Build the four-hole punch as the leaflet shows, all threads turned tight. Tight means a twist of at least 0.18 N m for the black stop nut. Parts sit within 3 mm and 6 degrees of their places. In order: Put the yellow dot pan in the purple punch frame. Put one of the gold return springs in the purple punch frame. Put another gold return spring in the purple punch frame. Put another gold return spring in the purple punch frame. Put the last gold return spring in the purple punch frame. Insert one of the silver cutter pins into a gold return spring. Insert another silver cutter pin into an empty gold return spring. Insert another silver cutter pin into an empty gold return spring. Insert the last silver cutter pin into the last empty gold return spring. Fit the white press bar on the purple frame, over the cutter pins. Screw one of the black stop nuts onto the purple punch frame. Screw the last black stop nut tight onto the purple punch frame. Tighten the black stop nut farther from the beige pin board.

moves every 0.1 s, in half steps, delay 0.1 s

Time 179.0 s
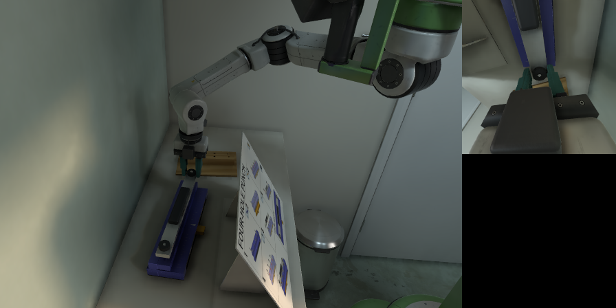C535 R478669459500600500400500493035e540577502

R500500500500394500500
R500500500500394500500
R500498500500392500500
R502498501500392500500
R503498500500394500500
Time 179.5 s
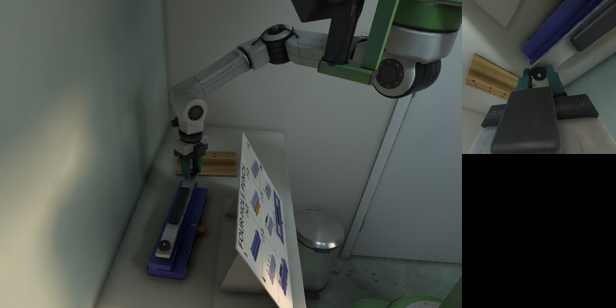C535 R478669459500600500451500413035e540576502

R501500498500394500500
R500500500500394500500
R500500500500394500500
R500498500500392500500
R500498500500392500500
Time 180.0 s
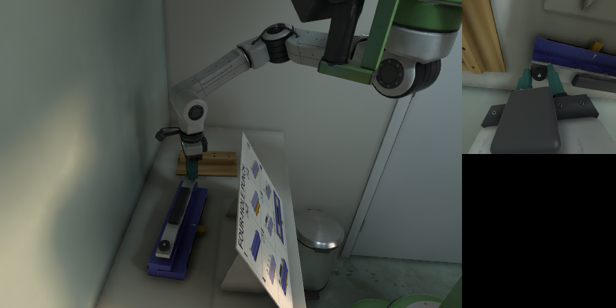C535 R478669459500600500545500411035e540576502

R500500500500394500500
R500500500500394500500
R500500500500392500500
R500498500500392500500
R501498498500394500500
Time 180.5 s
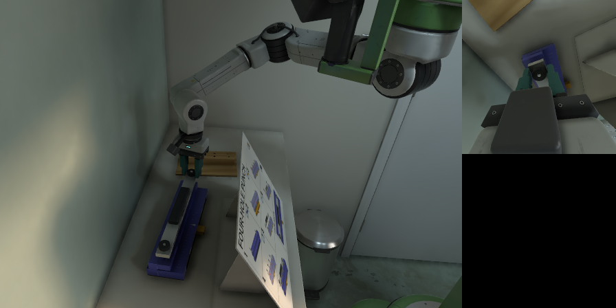C535 R478669459500600500598500478035e540575502

R501500498500394500500
R500500500500392500500
R500500500500392500500
R500498500500394500500
R500498500500400500500
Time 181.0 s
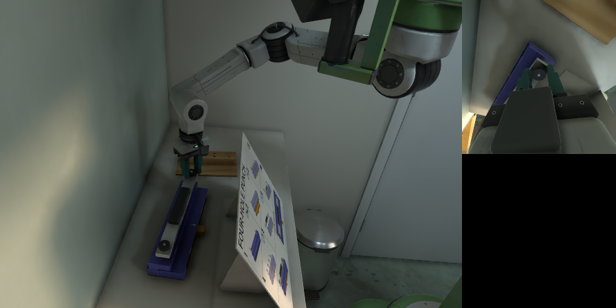C535 R478669459500600500572500569035e540575502

R500500500500436500500
hold
hold
R500498500500500500466
hold
hold
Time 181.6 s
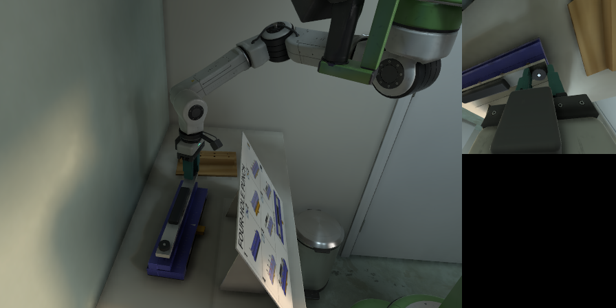C535 R478669459500600500532500595035e540575501

hold
hold
hold
hold
hold
R502500501500544500500
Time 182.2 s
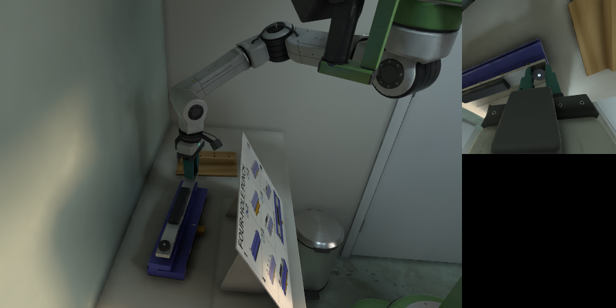C535 R478669459500600499532501595027e540575501

R502500501500588500500
R502500501500606500500
R500500500500606500500
R502500501500606500500e502508501
R502500501500608500500
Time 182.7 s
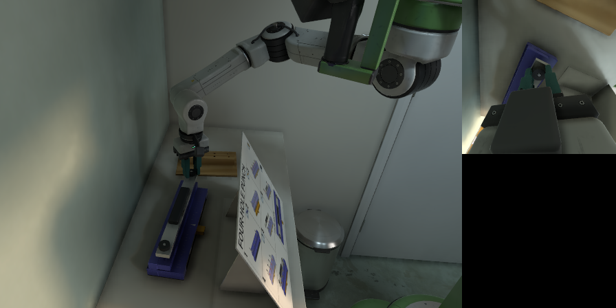C535 R478669459500600500594500534027e540575502

R502500501500608500500
R502500501500608500500
R502500501500606500500
R502500501498606499500
R502500501498608499500
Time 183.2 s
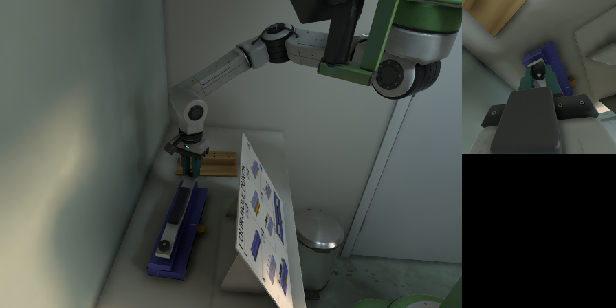C535 R478669459500600500586501449027e540576502

R502500501498608499500
R503500500498608499500
R503500500500608500500
R503500500500606500500
R503500500498606499500
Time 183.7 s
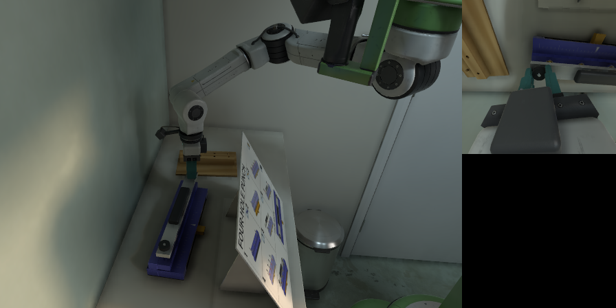C535 R478669459500600500505500400027e540576502

R503500500498608499500
R503500500500608500500
R503500500500608500500
R503500500499608502500
R503500500499608502500
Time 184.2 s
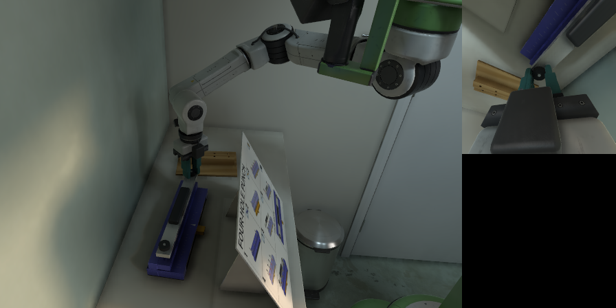C535 R478669459500600500420500440027e540576501

R503500500500608500500
R503498500500608500500
R501498498500602500500
R503498500500566500500
hold
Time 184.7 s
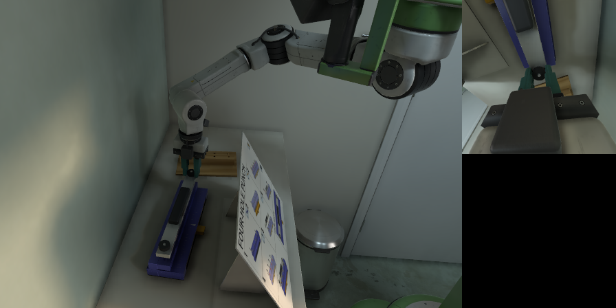C535 R478669459500600500404500527027e540577502

R503498500500508500500
hold
hold
R501498498500502500510
hold
hold
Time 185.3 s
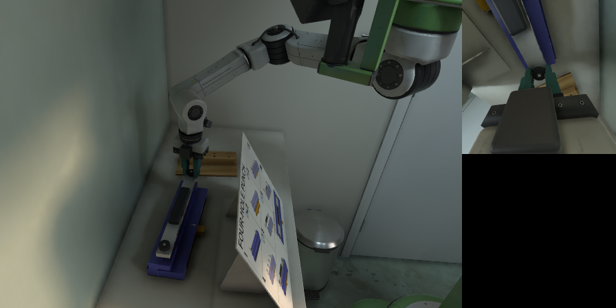C535 R478669459500600500405500532027e540577502

hold
hold
hold
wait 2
R500470500
R500442497500494500500
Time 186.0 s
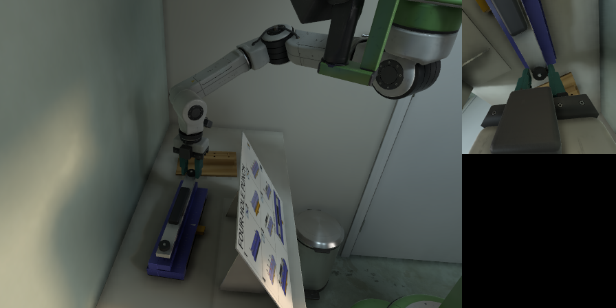C535 R478668459500600500405500532037e540577502

R498434483500470500500
R497448468500442500506
R495472454500422500500
R493492450500414500500
R493502447500412500500
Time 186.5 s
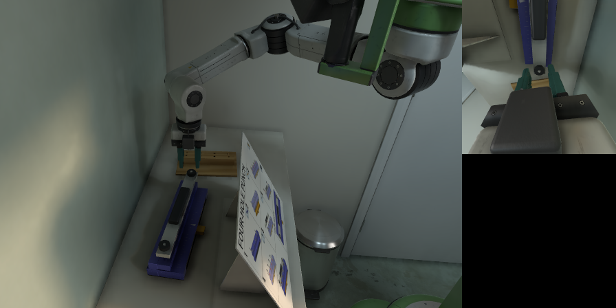C535 R477656451500600500401500488037e538569501

R494500448500410500500
R494500448500410500500
R493502447500410500500
R493502447500410500500
R493500447500410500500
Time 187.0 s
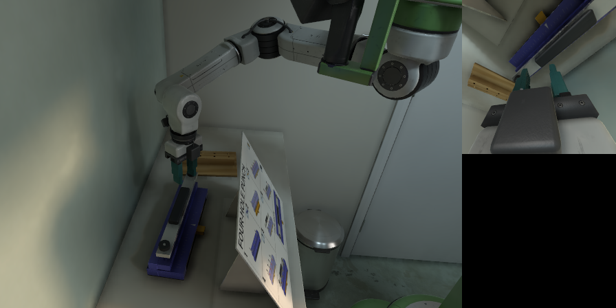C535 R475657436500600500449500414043e529570491

R494500448500410500500
R494500448500410500500
R493500447500410500500
R493500447500410500500
R494500448500410500500
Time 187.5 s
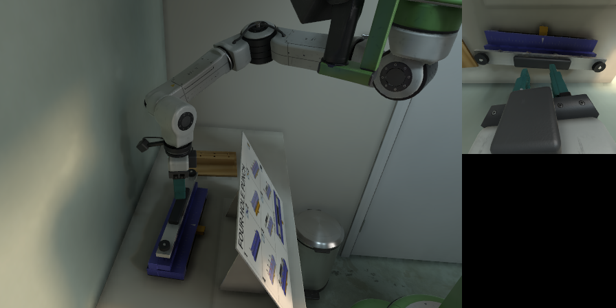C535 R473657423500600500521500402043e524571484

R494500448500410500500
R494502448498410499500
R494502448498408499500
R493502450499408502500
R493500447499410502500
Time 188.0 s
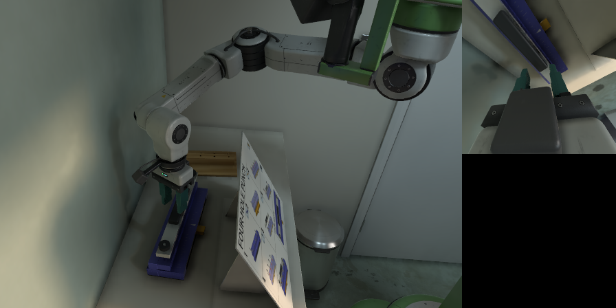C535 R471657410501600500587500450043e518573474

R493500447500410500500
R494500448500410500500
R494500448500410500500
R493500447500410500500
R493502450500412500500
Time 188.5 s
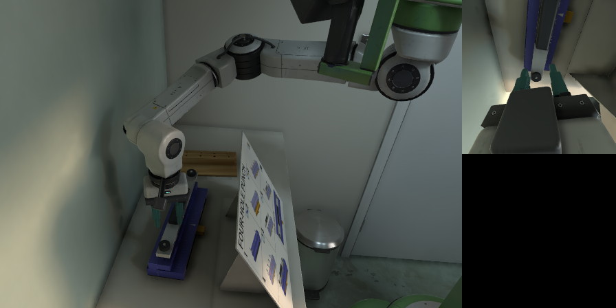C535 R470658396500600500595500530043e513574463

R495506454499418502500
R497520468499442502500
R497532480500468500500
R498526493500486500500
hold
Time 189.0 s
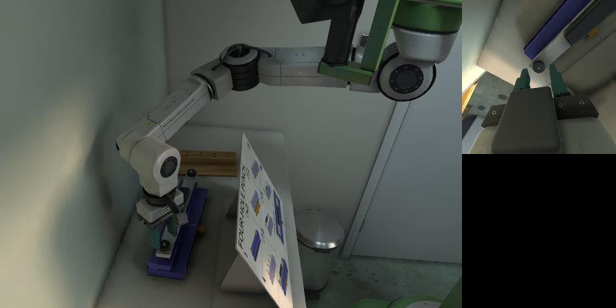C535 R468662387500600500566500575043e510577453

R502500501
hold
hold
R500506500
R502512501
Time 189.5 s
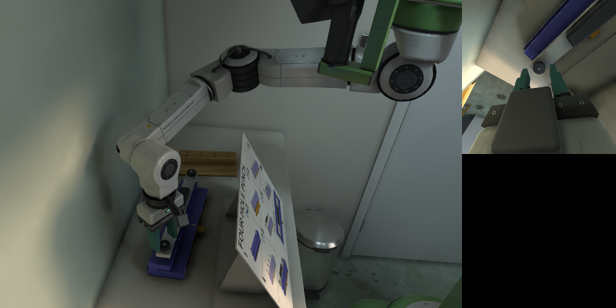C535 R468663387500600500566500575043e510578453

R503518500
R500520500
R500518500
R500514500
R500508500
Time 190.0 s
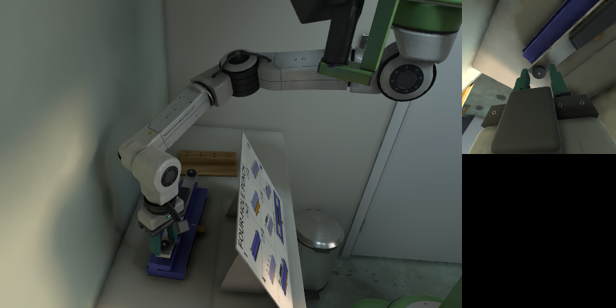C535 R468668387500600500566500575043e511581452

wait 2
R501500498500500500460
R501500498500500500460
R502500501500500500460
hold
R500498500
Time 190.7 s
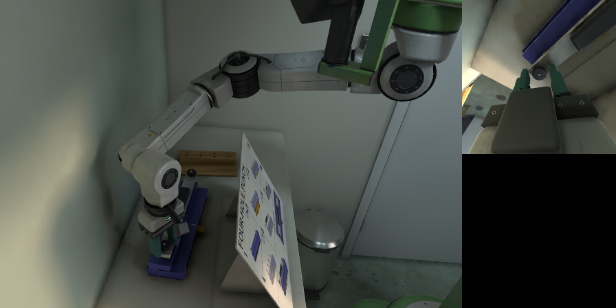C535 R469669387500600500566500575042e511582452

R500498500500500500467
hold
hold
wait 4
R500498500500544500500
R500498500500588500500
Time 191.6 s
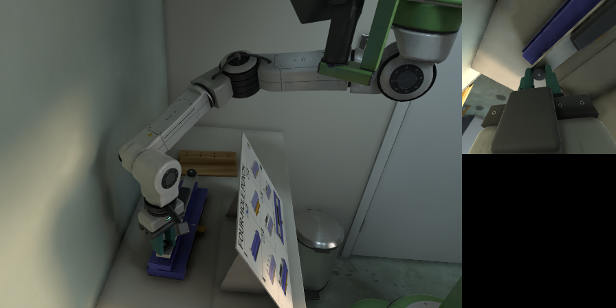C535 R468669387500600500568500573027e511582452

R500498500500606500500
R500498500500608500500
R502498501500608500500
R502498501500610500500
R502498501500610500500
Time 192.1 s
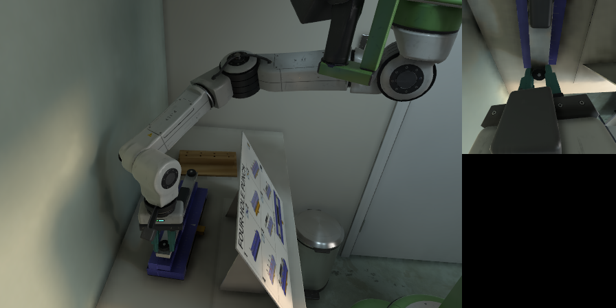C535 R468669387500600500600500497027e511582452

R501498498500610500500
R501500498500610500500
R501500498500610500500e502508501
R503500500500610500500
R501500498500610500500
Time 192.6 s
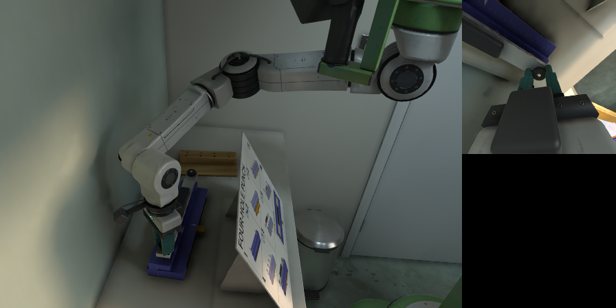C535 R468669387500600500544500410028e511583452

R500500500500610500500
R500498500500610500500
R500498500500610500500
R500498500500610500500
R500500500500610500500
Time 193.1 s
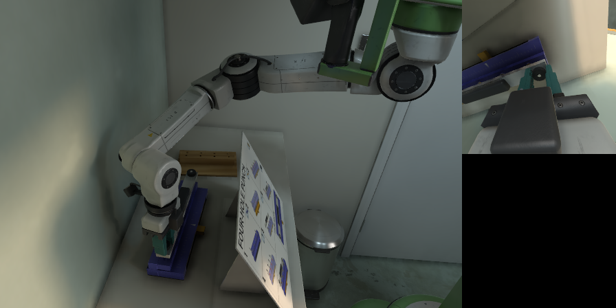C535 R468669387500600500458500409028e511583452

R500500500500610500500
R500500500500610500500
R500500500500602500500
R502500501500566500500
R502500501500528500500
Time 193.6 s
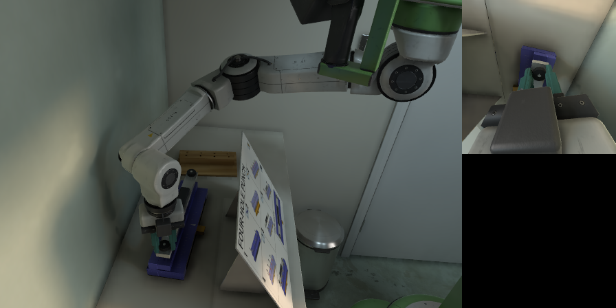C535 R468669386500600500401500488028e511583452

hold
hold
R502500501500514500500
R502500501500526500500
R500500500500522500500
